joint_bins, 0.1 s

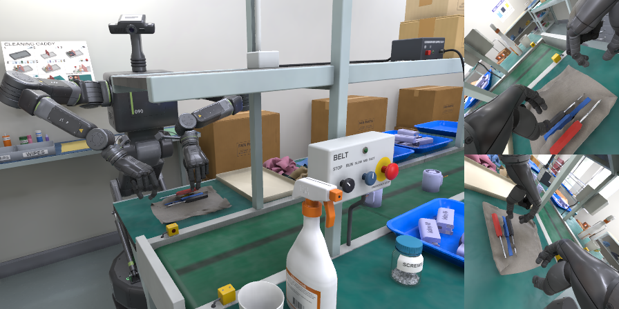R joints 109 46 -131 104 77 -17 21, 515 -161 73, 6 7 -100, 70 71 9, 24, tips 15 27 125, 24 66 126, 6 66 125, -10 41 66, -22 39 59. L joints 87 22 -102 103 42 -70 84, 504 9 63, 0 0 -100, -99 16 0, 19, tips 15 -30 124, 24 -64 125, 6 -64 125, -10 -40 66, -22 -40 59. Torso joints 245. Base. Camera 1483 -398 461, -83 48 -27, 51 86 -5

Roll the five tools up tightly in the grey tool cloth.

128 128 128 128 128 128 128 63 128 128 128 128 128 128 128 128 128 128 128 128 128 128 128 130 133 128 127 133 139 112 51 128 128 128 128 128 128 128 128 128 128 128 128 128 128 128 128 128 128 128
